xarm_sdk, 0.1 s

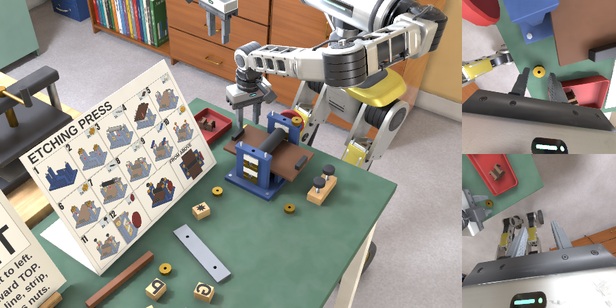R 304 -235 1042, 0 0 -100, 0 -100 0, 48. L 360 -48 875, 0 0 -100, 96 -27 0, 38. Base. Camera 1111 743 1761, -48 -55 -68, -75 66 0
right.set_servo_cartesian([304.3, -235.4, 1042.0, -179.7, 0.0, -0.1])
right.set_gripper_position(374)
left.set_servo_cartesian([359.5, -47.9, 875.4, -179.9, 0.2, 74.2])
left.set_gripper_position(294)
base.move(0.0, 0.0, 0.0)

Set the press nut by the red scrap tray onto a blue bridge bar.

right.set_servo_cartesian([304.5, -235.4, 1041.6, -179.7, 0.0, -0.1])
left.set_servo_cartesian([359.6, -47.9, 860.4, -179.8, 0.2, 74.1])
base.move(0.1, 0.0, 0.0)
